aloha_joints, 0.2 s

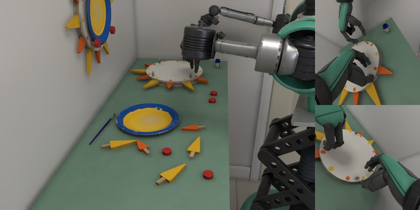R joints 63 60 -42 89 80 -67 -16, 600 -316 86, 0 -1 -100, 83 56 -1, 37, tips 15 22 124, 24 75 125, 6 72 125, -10 40 66, -21 39 60. L joints 105 9 -101 84 80 -44 24, 523 -163 71, 1 -2 -100, -54 84 -2, 32, tips 15 -23 124, 24 -70 125, 6 -70 125, -10 -40 66, -22 -39 59. Torso joints 191. Base. Camera 18 1131 603, 42 -78 -46, -89 -46 -3
[1.830, 0.160, -1.763, 1.459, 1.405, -0.765, 0.414, 0.33, 0.015, -0.023, 0.124, 0.024, -0.070, 0.125, 0.006, -0.070, 0.125, -0.010, -0.040, 0.066, -0.022, -0.039, 0.059, 1.102, 1.039, -0.738, 1.545, 1.400, -1.175, -0.284, 0.38, 0.015, 0.022, 0.124, 0.024, 0.075, 0.125, 0.006, 0.072, 0.125, -0.010, 0.040, 0.066, -0.021, 0.039, 0.060, 0.191, 0.000, 0.000, 0.000]

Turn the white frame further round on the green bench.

[1.866, 0.137, -1.787, 1.478, 1.287, -0.827, 0.697, 0.34, 0.016, -0.023, 0.125, 0.023, -0.070, 0.125, 0.006, -0.070, 0.125, -0.010, -0.040, 0.065, -0.021, -0.039, 0.059, 1.093, 1.045, -0.729, 1.540, 1.430, -1.176, -0.322, 0.35, 0.015, 0.023, 0.124, 0.024, 0.071, 0.125, 0.006, 0.071, 0.125, -0.011, 0.040, 0.066, -0.020, 0.039, 0.060, 0.191, 0.000, 0.000, 0.000]
